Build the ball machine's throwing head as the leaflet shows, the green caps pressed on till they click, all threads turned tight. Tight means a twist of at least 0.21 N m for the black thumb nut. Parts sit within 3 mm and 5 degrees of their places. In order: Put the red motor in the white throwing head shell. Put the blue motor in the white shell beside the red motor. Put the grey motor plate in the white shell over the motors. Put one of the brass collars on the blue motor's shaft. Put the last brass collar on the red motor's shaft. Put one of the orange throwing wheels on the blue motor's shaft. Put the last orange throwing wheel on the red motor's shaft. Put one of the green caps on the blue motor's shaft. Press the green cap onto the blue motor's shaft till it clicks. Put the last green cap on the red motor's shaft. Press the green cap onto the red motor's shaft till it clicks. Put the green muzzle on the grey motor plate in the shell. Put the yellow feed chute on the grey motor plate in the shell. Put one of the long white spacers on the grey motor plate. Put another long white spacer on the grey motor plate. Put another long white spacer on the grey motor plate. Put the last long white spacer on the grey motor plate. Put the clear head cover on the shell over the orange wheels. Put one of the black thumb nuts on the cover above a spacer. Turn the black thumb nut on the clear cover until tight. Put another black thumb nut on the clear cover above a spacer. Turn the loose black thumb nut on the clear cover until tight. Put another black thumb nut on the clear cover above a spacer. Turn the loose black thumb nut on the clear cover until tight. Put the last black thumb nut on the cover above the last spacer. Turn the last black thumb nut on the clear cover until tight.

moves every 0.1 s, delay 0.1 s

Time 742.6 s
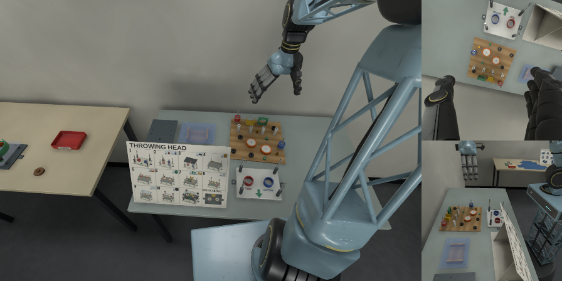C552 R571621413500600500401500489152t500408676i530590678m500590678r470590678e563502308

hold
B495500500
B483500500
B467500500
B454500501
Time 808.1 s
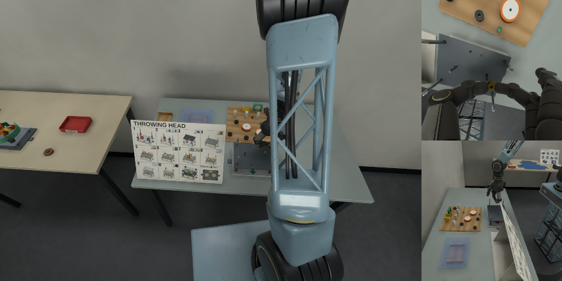C552 R574682392503600501599496515010t500482657i530598675m500515660r470598676e536517337

R497518494499504500500
R500512497
R500507499
hold
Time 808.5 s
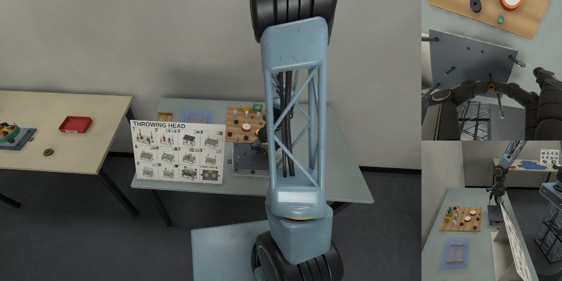C552 R572689389504600500599496510010t500482657i530595676m500515660r470598676e534520341

hold
hold
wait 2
R500500499501500501500
hold
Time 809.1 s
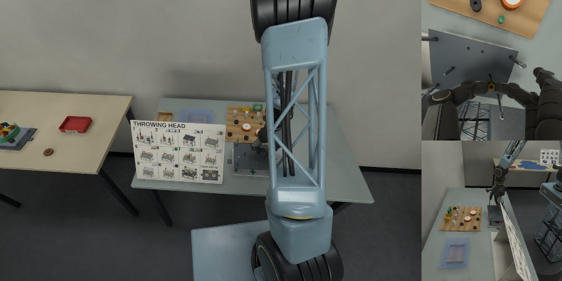C552 R572689389504600500599496510010t500482657i530595676m500515660r470598676e535520342

R500501499501500501500
R499502500
R499503500
R500504500
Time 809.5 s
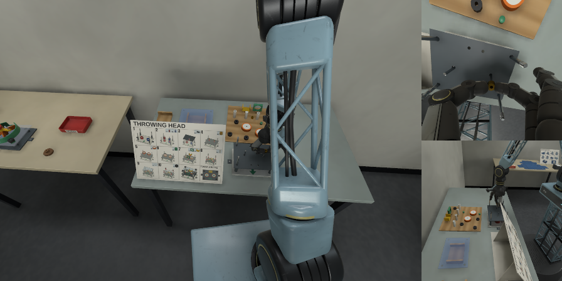C552 R572690388502600501599497510010t500482657i530595676m500515660r470598676e537520341

R500504500
R501503500
hold
R500500500
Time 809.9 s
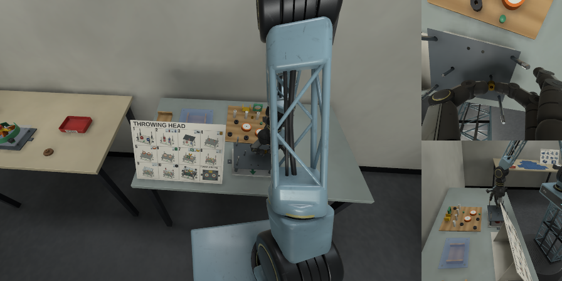C552 R572691388502600501599497510010t500482657i530595676m500515660r470598676e537521343

hold
hold
R500500500
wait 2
R500504500
R500508500
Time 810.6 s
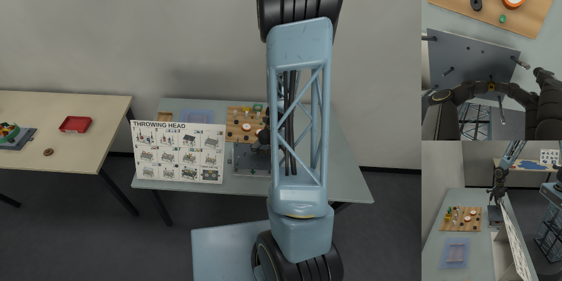C552 R572691388502600501599497510010t500482657i530595676m500515660r470598676e538521343

R500513500
R500516500
R500515500
R500511500
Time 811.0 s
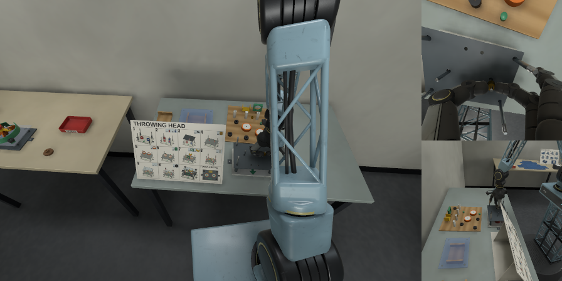C552 R572696388502600501599497510010t500482657i530595676m500515660r470598676e539523347

R500507500
R500504500
hold
hold
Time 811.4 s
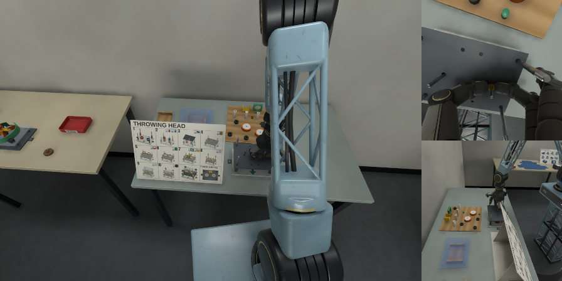C552 R572700389502600501599498510010t500482657i530595676m500515660r470598676e541526349

Rt500502499m500495498
Rt500500499m500499500
Rt500499500m500501500
R500501500t500499500
Rt500499500m500501500
Rt500498500m500501500
Rt500494500i500502499m500506500r500502499
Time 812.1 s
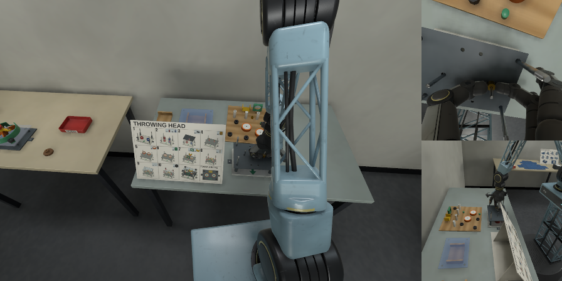C552 R572700389502600501599498510013t500480657i530595676m500516660r470598676e541526350

Rt500492501i500515492m500508500r500514492
Rt500492501i500517491m500509500r500520487
Rt500493502i500517490m500507501r500520487
Ri500516489m500502501r500513490
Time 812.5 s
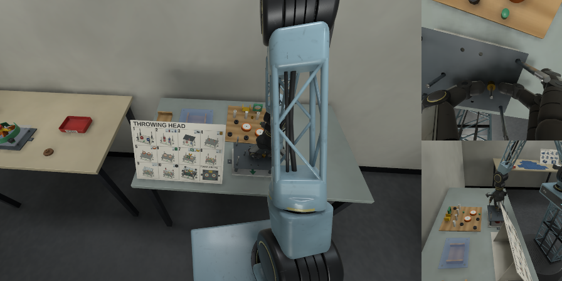C552 R572700389502600501599498510026t500474657i530609669m500524660r470611667e541526350

Ri500513490r500509492
Rt500500501i500510491r500506494
Rt500503500i500505496m500498499r500504497
Rt500507499i500499500m500493497r500498502
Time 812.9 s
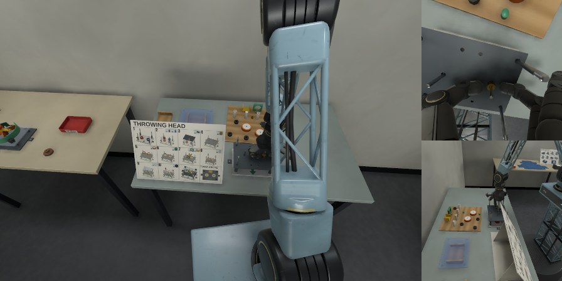C552 R572700389502600501599498510029t500472657i530622660m500525660r470623658e541525349

Rt500511497i500497503m500487494r500494505
Rt500511496i500492506m500485493r500493506
R500499500t500498502i500504497m500504503r500504497
R500495500t500494503m500509505
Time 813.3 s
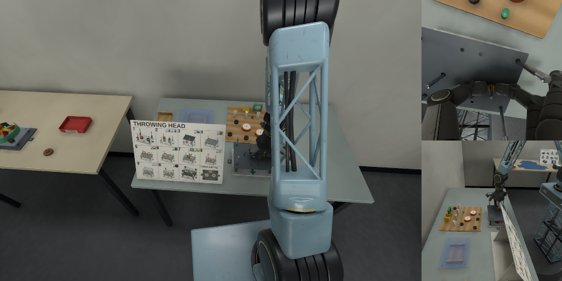C552 R572700389502600501599498510011t500481655i530618663m500514655r470619662e541526350

R500491499t500493503m500511505
R500487499t500496501m500505502
R500483500t500499500m500501500
R500485500
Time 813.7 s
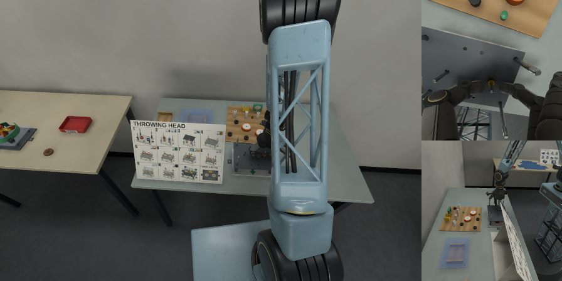C552 R572696388502600501599498510027t500474658i530624658m500524661r470624658e540524347

hold
hold
hold
hold
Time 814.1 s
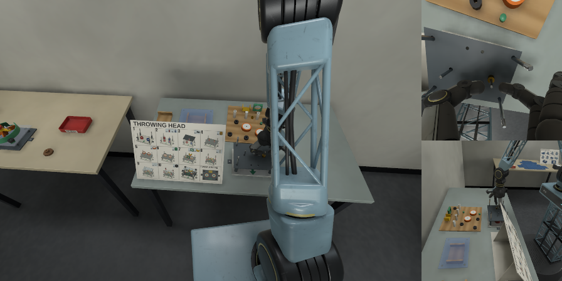C552 R572693388502600501599498510026t500475658i530624658m500524660r470624658e538521344

R500492500t500499500m500501500
R500483501t500495500m500505500
R500472501t500492500m500508500
R501466505t500489501m500511501
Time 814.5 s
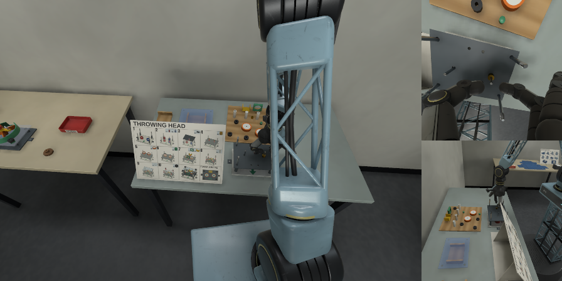C552 R572688388502600501599498510030t500473658i530624658m500526660r470624658e537520341

R503466521t500488506m500511506
R504472539t500487511m500512511e489503501
R506488552t500488514m500508513e491516521
R506505556499499501500t500492512m500508511e496526536
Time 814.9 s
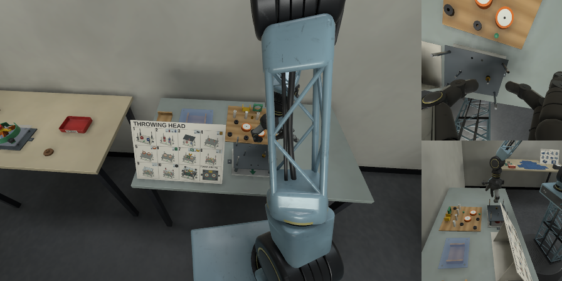C552 R574675400502600502599498510058t500459665i530624658m500540668r470624658e533516335

R507521555t500496507m500504506e501533545
R507531552500500501500
R505538547
R505541542501500501500
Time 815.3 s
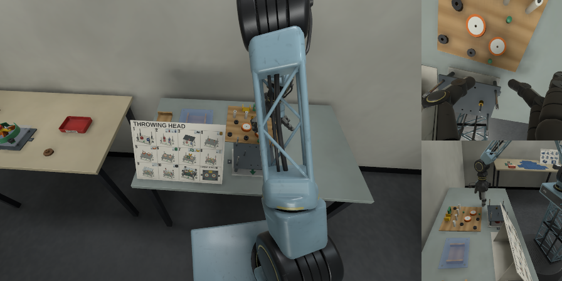C552 R577684422501600500599499511070t500452675i530624658m500546676r470624658e533529352

R504538535
R504532527t500500499
R502524517501500500500
R501519510
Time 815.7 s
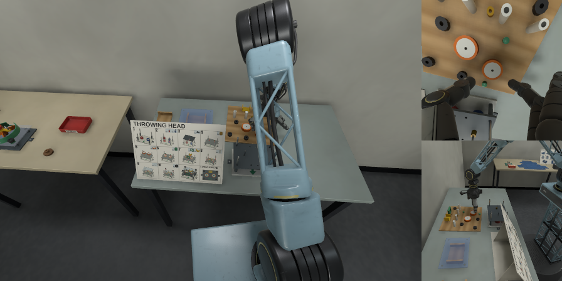C552 R578699436500600499599500511070t500453674i530624658m500546676r470624658e535545367

R500512504
R500507501
hold
hold
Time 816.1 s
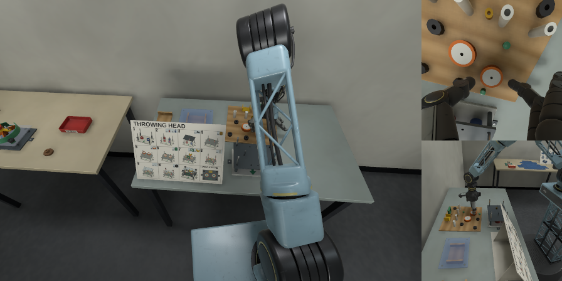C552 R578703437500600500599500511070t500452674i530624658m500546676r470624658e536549371

R501500500
hold
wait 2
R500502500
R500505500
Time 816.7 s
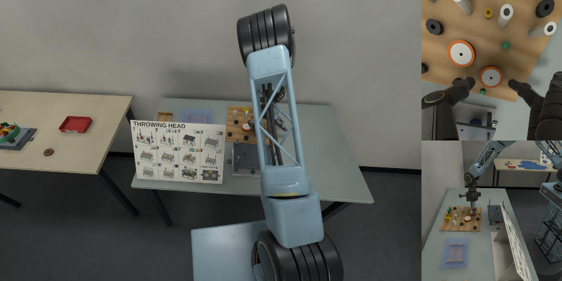C552 R579704437500600500599500511070t500452674i530624658m500546676r470624658e536549371

R500510500
R500514500
R500515500
R499512500
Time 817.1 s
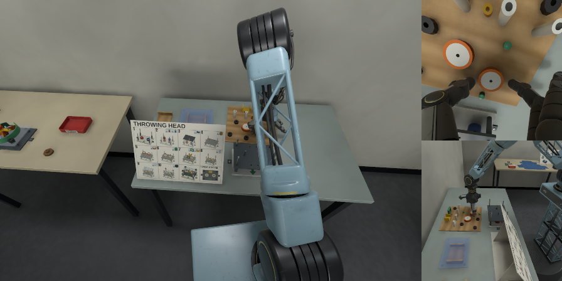C552 R579709437500600500599500511070t500452674i530624658m500546676r470624658e537553373

R499506500
hold
hold
R500502499t500504495m500496495
R500503500t500505493m500495493
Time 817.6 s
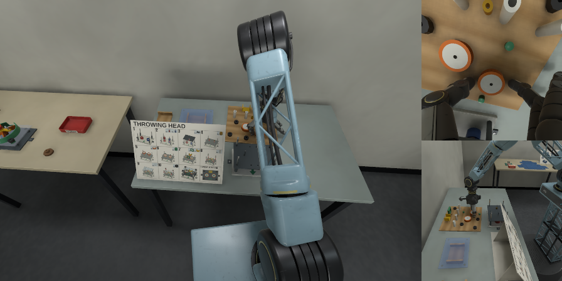C552 R578711438501600500599499511070t500452674i530624658m500546676r470624658e537554374

R500504500t500505493m500495493
R500503500t500504493m500496493
R500503499t500503494m500496493
R500503500m500496492
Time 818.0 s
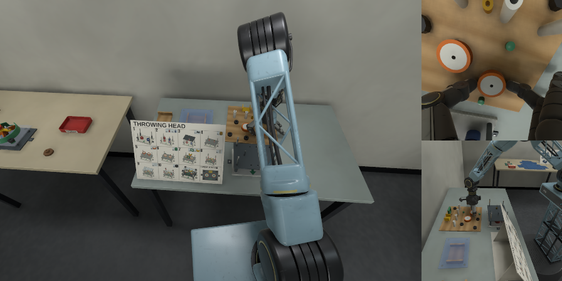C552 R578712438500600500599500511057t500459666i530624658m500539667r470624658e538554374

Rt500501501m500498501
R500499500t500502505i500498501m500494502r500498502
R500492500t500506504i500494505m500489501r500494505
R503486499t500507502i500491507m500486497r500490508
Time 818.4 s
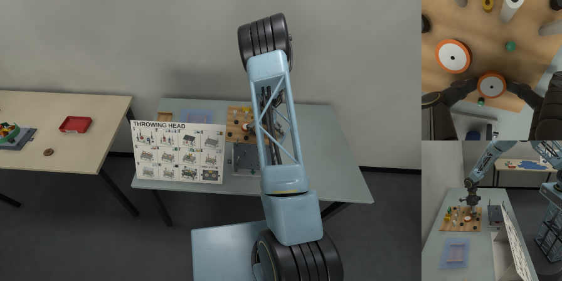C552 R578712437500600500599500511055t500459666i530622660m500537666r470623658e538555374

R515485498t500509499i500492506m500487494r500491507
R528489496500499499500t500510495i500494504r500492506
R535496495500498498500i500498501m500489495r500492505
R534502494500498498500r500492505
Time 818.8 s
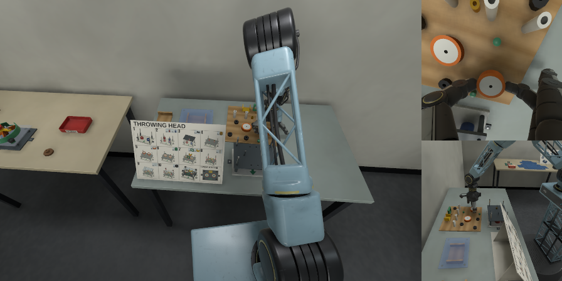C552 R586707436501600500599499512052t500460668i530607671m500535665r470613667e540552373

R526506496500498499500i500503498r500492505
R517508498r500492505
R508508499t500508497i500504497r500492504
R502506499
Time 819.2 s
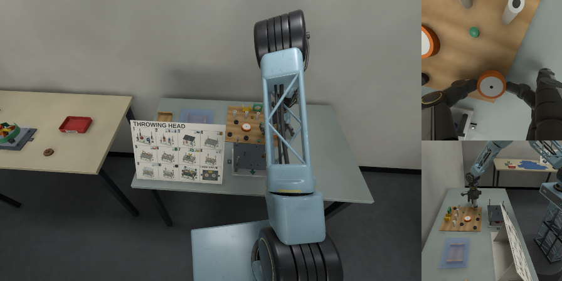C552 R596710435502600500599497514052t500461665i530605672m500536665r470603673e547553374

hold
Rr500496502
R500500500
hold
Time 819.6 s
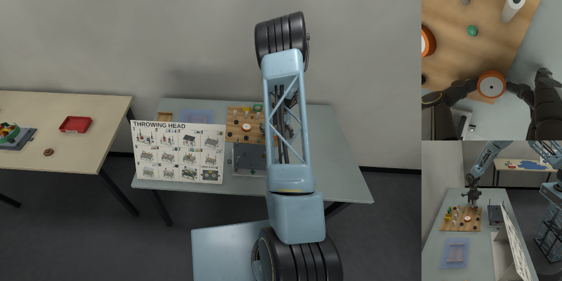C552 R596711435503600500599497514052t500461665i530602674m500536665r470598675e548554375

hold
hold
R500503500
R500506500499500501500
R500506500
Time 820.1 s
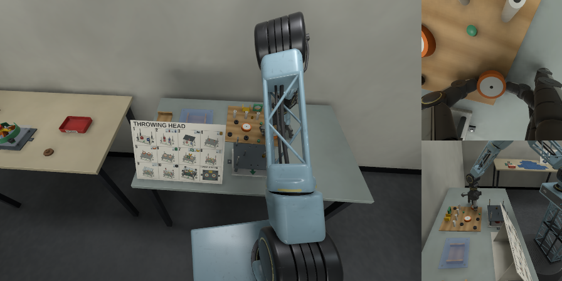C552 R596712435503600500599497514052t500460665i530602674m500536665r470595676e548554375

hold
hold
Rt500504499i500503498m500494499
Rt500500501i500501500m500499500
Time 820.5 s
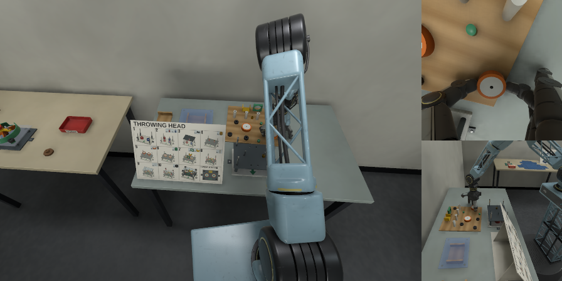C552 R596713435502600499599499514052t500461665i530602674m500536665r470595676e549555376

Rt500499501m500500501
Rt500499502m500500502
R500501500t500499503m500500503
Rt500498503m500500503r500502499
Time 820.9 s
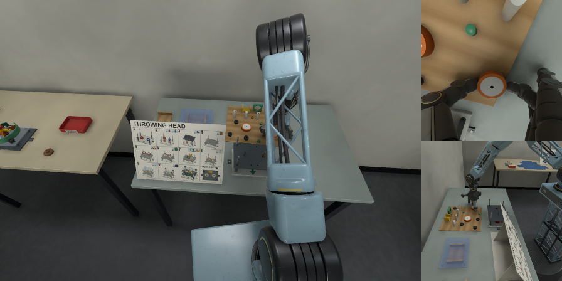C552 R596713435501600499599499514055t500460665i530602674m500539666r470595676e549555376

Rt500494508i500505497m500504509r500507497
Rt500492510i500513491m500507511r500517491
Ri500511492m500507509r500517490
Ri500514489m500503503r500514491
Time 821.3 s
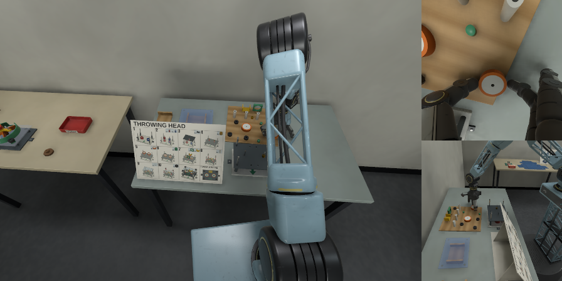C552 R597711435501600500599499514061t500461671i530609669m500545677r470607671e549555376

Rm500499499r500507495
Rt500491502i500510492r500507495
Ri500506495
Rt500487502i500505496r500505496
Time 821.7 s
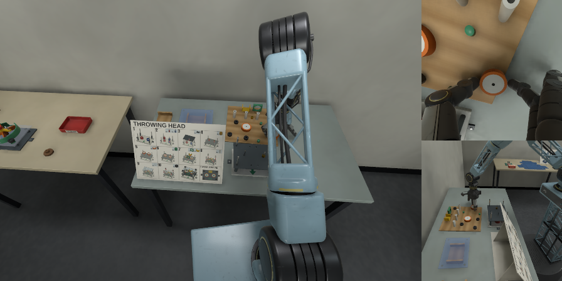C552 R597711435500600500599500514059t500462673i530616664m500545677r470617664e550554375

Rt500485502i500505496r500507494
Rt500483503r500506494
Rt500482503i500505496
Rt500481503i500505495
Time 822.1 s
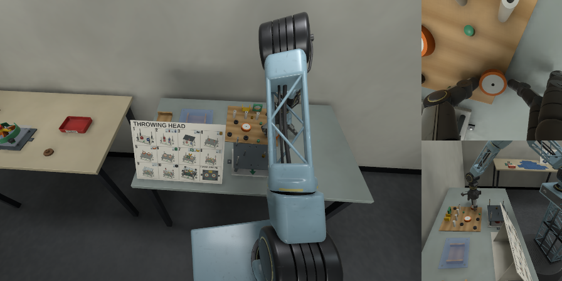C552 R597711435500600500599500514061t500461673i530620661m500545677r470622659e550554375

Rt500481503i500504496r500505496
R496507499t500482502i500504496r500505496
R496504499t500483502i500503497
R496500499r500503497
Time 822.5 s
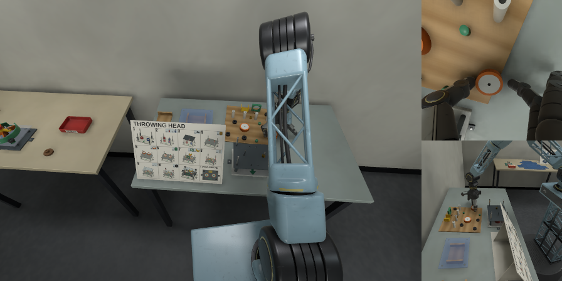C552 R597711435500600500599500514072t500449675i530621661m500545677r470624658e550554375

R497494500
R499487500t500496500i500503497
R500486500t500507499
R501492500t500511499i500503497
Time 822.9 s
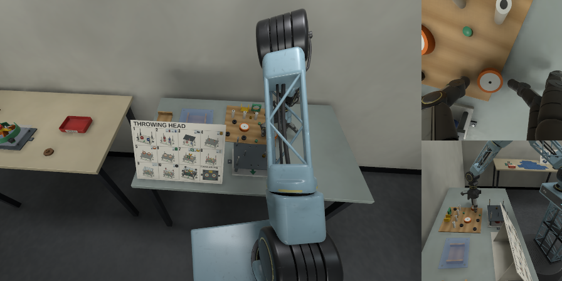C552 R596707435501600500599499514081t500440676i530619662m500545677r470625657e548552374

R500498500t500511499i500503497
Ri500503497
Ri500507494
R499498501500502500500t500505495m500497495
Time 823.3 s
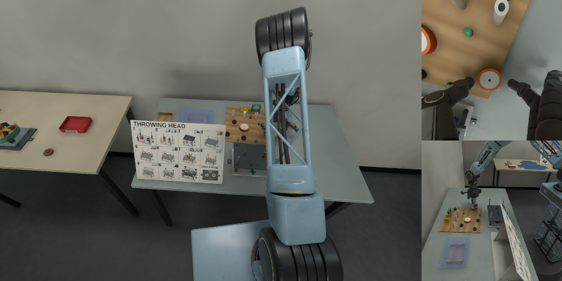C552 R596706435502600499599498514070t500451675i530618663m500545677r470625657e548551373

R497495505500504500500t500508490i500507494m500494489
R493490509501508500500t500510485m500491485
R490485514502513500500t500511487m500490488
R487482520503519500500t500509491m500490493e478501498
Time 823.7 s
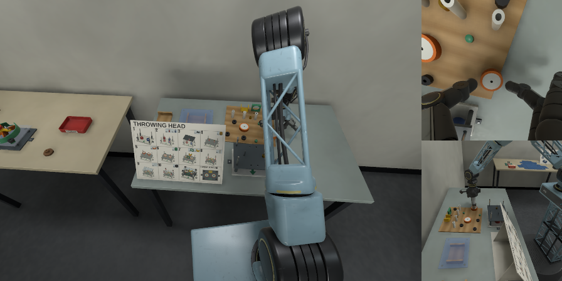C552 R594702438502600501600498502050t500462662i530624657m500535663r470625657e544550372

R481483526503525500500m500490497
R477488531504530500500m500494499
R476492535505533499500t500502500m500494499
R476496535504533498500t500504502m500496500
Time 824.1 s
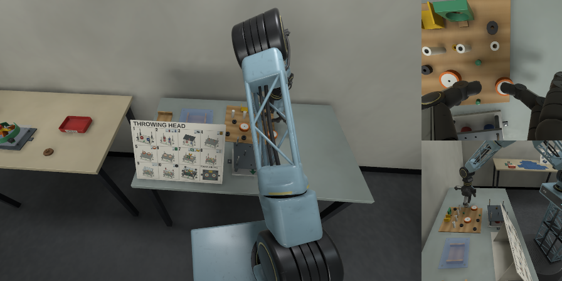C552 R585696451503600505592499461035t500468656i530625657m500526660r470625657e531554373

R475499535504533498500t500507502
R475505535504533497500t500506499i500499501m500493497r500498502
R477512533504531497500t500501500i500500499m500499500r500500501
R481519526503524497500t500502500
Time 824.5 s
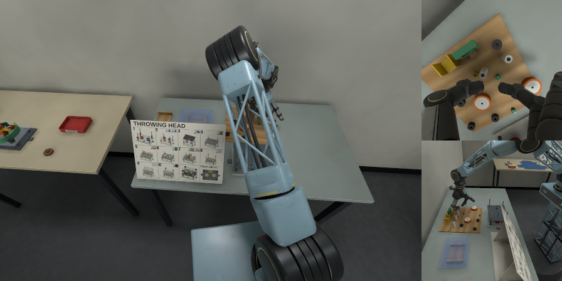C552 R575698466510599507564499423023t500474657i530624658m500521659r470624657e516568377

R489523516502515498500t500504499i500499501m500493498r500498502
R496522506502507499500t500500501i500503497m500502501r500500499
R499518501t500501500i500503497r500501499
R499518501i500504496m500507506r500502498
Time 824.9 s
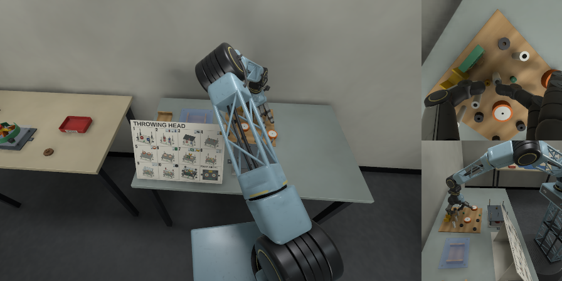C551 R572704470513599508552500415019t500475658i530621660m500517654r470622659e512576380

R500518501i500505496m500508509r500504496
R500517501i500503497m500509512
Ri500504496m500510514
Rm500512516r500504496
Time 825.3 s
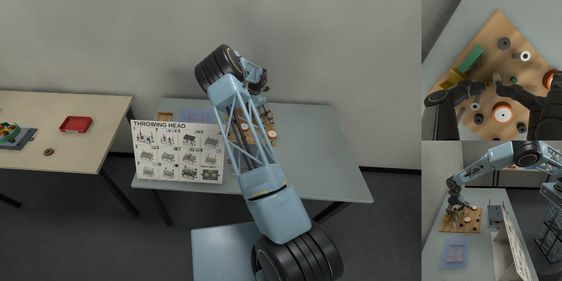C551 R572704471514599508552499415020t500475658i530623658m500518651r470622660e512577380

Rm500513517
Rm500514518
Rm500515518
hold
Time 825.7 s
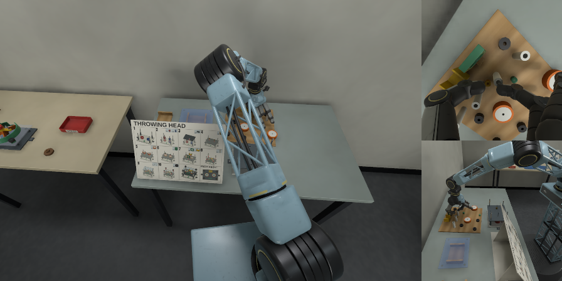C551 R572704471515599508552499415020t500475658i530625656m500519654r470622660e512577380

hold
Rm500516516
R500516500500500502500
R500509500
R497506500500503502500m500517515
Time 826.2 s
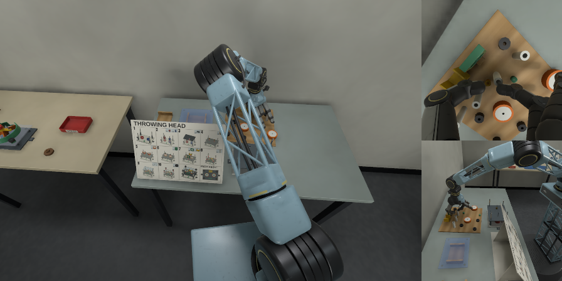C551 R572703471515599507552499414020t500475658i530625656m500519656r470622660e512577380

R492506499501508501500
R490512499501510501500m500516510
R493520499m500516509
R499523499500502501500
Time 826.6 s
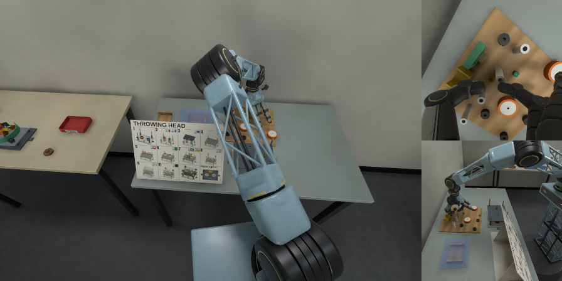C551 R569702471515599507544499410023t500475658i530625656m500522661r470622660e509577379

R503519499m500502499
R501504499m500490492
Rm500488491
hold
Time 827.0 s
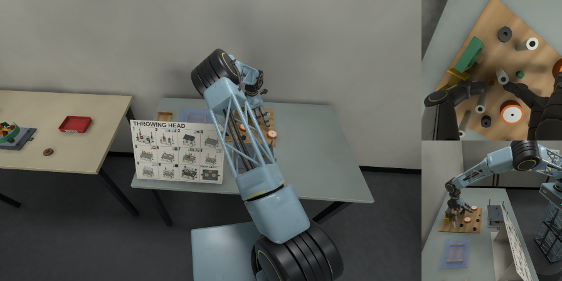C552 R569708470514599506542500409033t500475658i530625656m500531666r470622660e509580380

hold
hold
hold
hold
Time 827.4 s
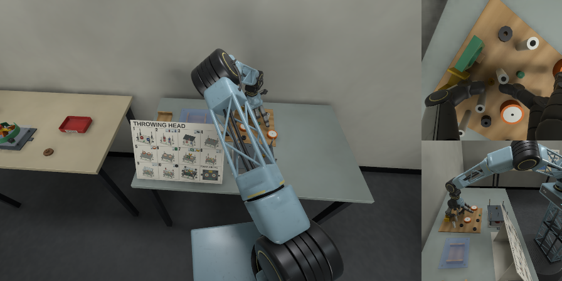C552 R569708470514599506542500409025t500475658i530625656m500524660r470622660e509580380

R500502499
R500505499e498505501
R500510499e499508503
R500514500e500510504
R500515500
